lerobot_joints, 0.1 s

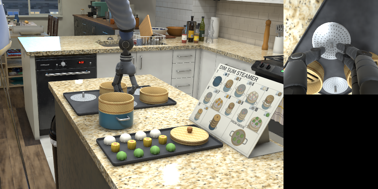R joints 93 16 -117 95 -64 0 29, 744 1 60, 0 0 -100, -75 66 0, 29, tips 0 -27 176, 15 25 178, -15 25 178. Torso joints 911. Base. Camera 501 -1705 583, 18 94 -29, 98 -18 3
{"j1.pos": 92.8, "j2.pos": 16.1, "j3.pos": -117.2, "j4.pos": 94.6, "j5.pos": -63.8, "j6.pos": 0.3, "j7.pos": 29.0, "grip.pos": 19, "thumb_x.pos": 0.0, "thumb_y.pos": -26.9, "thumb_z.pos": 176.4, "index_x.pos": 15.2, "index_y.pos": 24.8, "index_z.pos": 177.8, "middle_x.pos": -15.2, "middle_y.pos": 24.9, "middle_z.pos": 177.9, "t1.pos": 911.2, "forward.pos": 0.0, "left.pos": 0.0, "turn_left.pos": 0.0}

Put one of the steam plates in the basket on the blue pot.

{"j1.pos": 92.4, "j2.pos": 16.0, "j3.pos": -117.3, "j4.pos": 94.4, "j5.pos": -63.6, "j6.pos": 0.0, "j7.pos": 28.9, "grip.pos": 19, "thumb_x.pos": 0.0, "thumb_y.pos": -26.6, "thumb_z.pos": 176.6, "index_x.pos": 15.2, "index_y.pos": 25.2, "index_z.pos": 177.9, "middle_x.pos": -15.2, "middle_y.pos": 25.1, "middle_z.pos": 178.0, "t1.pos": 911.2, "forward.pos": 0.0, "left.pos": 0.0, "turn_left.pos": 0.0}
